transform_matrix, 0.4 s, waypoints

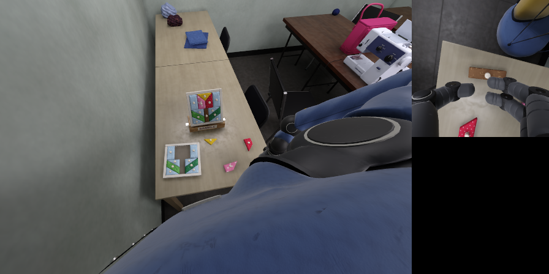R 240 -499 64, 0 0 -100, 16 99 0, 19, tips 0 -21 158, 15 21 160, -15 20 160. Base. Head -30 58. Camera 112 -45 929, 46 -26 -85, -50 -87 0
matrix: -0.987 0.163 -0.001 0.240 0.163 0.987 0.001 -0.499 0.001 0.001 -1.000 0.064; gripper: 0.019; thumb: 0.000 -0.021 0.158; index: 0.015 0.021 0.160; middle: -0.015 0.020 0.160
base: 0.000 0.000 0.000
head: -0.524 1.008

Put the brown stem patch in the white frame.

matrix: -0.819 0.573 -0.007 0.241 0.573 0.819 -0.001 -0.483 0.005 -0.005 -1.000 0.062; gripper: 0.020; thumb: 0.000 -0.022 0.158
